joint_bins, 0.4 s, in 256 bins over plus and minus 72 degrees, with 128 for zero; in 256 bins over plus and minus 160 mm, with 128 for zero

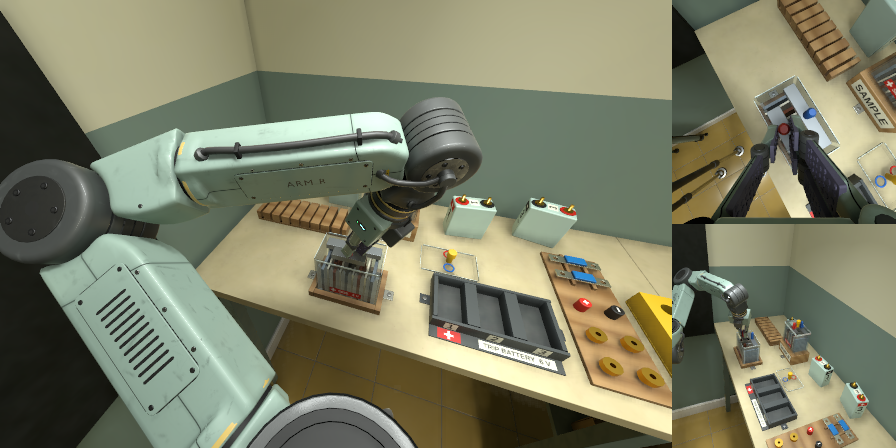R joints -54 112 56 135 -110 -110 55, 548 -46 165, 31 26 -91, 65 -76 0, 13. Torso joints 610. Base. Head -2 42. Camera 240 -3 497, 74 -3 -67, -3 -100 0

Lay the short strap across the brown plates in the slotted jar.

128 126 132 131 131 130 127 0 128 128 128 128 128 128
